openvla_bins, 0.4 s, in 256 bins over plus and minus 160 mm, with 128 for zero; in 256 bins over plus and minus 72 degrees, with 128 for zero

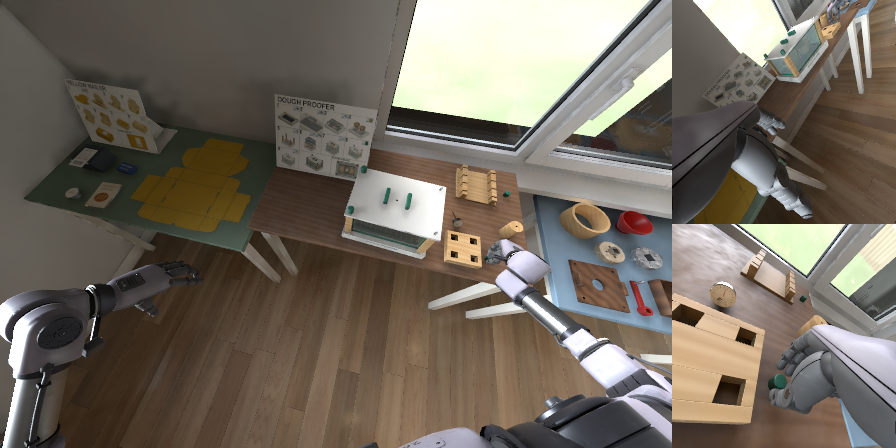R 583 123 842, 0 45 89, 55 -74 38, 28, tips 15 26 125, 22 69 125, 5 69 125, -11 40 66, -27 38 60. L -405 179 570, 0 45 89, -68 65 -33, 96, tips 15 12 123, 26 -105 124, 5 -106 125, -16 -106 122, -40 -102 103. Base. Head -17 63. Camera 1703, 0 -45 -89

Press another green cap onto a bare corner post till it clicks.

128 129 131 128 128 128 37 128 133 128 128 124 128 128 123 128 128 128 128 128 128 128 128 128 128 128 128 128 255 128 128 128 128 128 128 128 128 128 128 128 128 128 128 128 128 128 128 128 128
